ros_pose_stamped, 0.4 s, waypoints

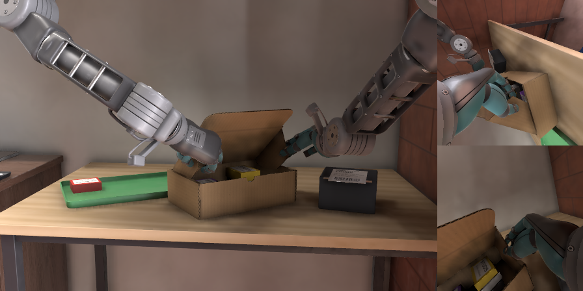R 332 -31 897, 3 86 -51, 97 10 22, 0, tips 17 38 125, 25 56 127, 6 49 122, -10 43 55. L 123 66 893, 67 58 -47, -55 81 21, 12, tips 18 -31 125, 25 -62 126, 5 -54 122, -10 -42 57. Base. Camera -621 -518 1095, 80 57 -17, 58 -81 0
right_pose: {position: {x: 0.3320, y: -0.0314, z: 0.8970}, orientation: {x: -0.543, y: -0.679, z: -0.397, w: 0.296}}
right_gripper: {position: 0.0000}
right_thumb: {thumb_x: 0.0172, thumb_y: 0.0380, thumb_z: 0.1248}
right_index: {index_x: 0.0250, index_y: 0.0559, index_z: 0.1265}
right_middle: {middle_x: 0.0060, middle_y: 0.0494, middle_z: 0.1224}
right_ring: {ring_x: -0.0100, ring_y: 0.0430, ring_z: 0.0552}
left_pose: {position: {x: 0.1227, y: 0.0659, z: 0.8932}, orientation: {x: -0.203, y: 0.833, z: 0.237, w: 0.457}}
left_gripper: {position: 0.0125}
left_thumb: {thumb_x: 0.0181, thumb_y: -0.0306, thumb_z: 0.1248}
left_index: {index_x: 0.0249, index_y: -0.0618, index_z: 0.1263}
left_middle: {middle_x: 0.0054, middle_y: -0.0543, middle_z: 0.1225}
left_ring: {ring_x: -0.0102, ring_y: -0.0421, ring_z: 0.0571}
base: {forward: 0.0000, left: 0.0000, turn_left: 0.000}

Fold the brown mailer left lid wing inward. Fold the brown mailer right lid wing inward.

right_pose: {position: {x: 0.3288, y: -0.0312, z: 0.8946}, orientation: {x: -0.540, y: -0.684, z: -0.390, w: 0.296}}
right_thumb: {thumb_x: 0.0102, thumb_y: 0.0580, thumb_z: 0.1159}
right_index: {index_x: 0.0205, index_y: 0.0400, index_z: 0.1205}
right_middle: {middle_x: 0.0058, middle_y: 0.0478, middle_z: 0.1215}
right_ring: {ring_x: -0.0099, ring_y: 0.0422, ring_z: 0.0558}
left_pose: {position: {x: 0.1169, y: 0.0548, z: 0.8952}, orientation: {x: -0.202, y: 0.834, z: 0.236, w: 0.456}}
left_gripper: {position: 0.0222}
left_thumb: {thumb_x: 0.0135, thumb_y: -0.0261, thumb_z: 0.1244}
left_index: {index_x: 0.0239, index_y: -0.0638, index_z: 0.1253}
left_middle: {middle_x: 0.0061, middle_y: -0.0630, middle_z: 0.1253}
left_ring: {ring_x: -0.0102, ring_y: -0.0406, ring_z: 0.0651}
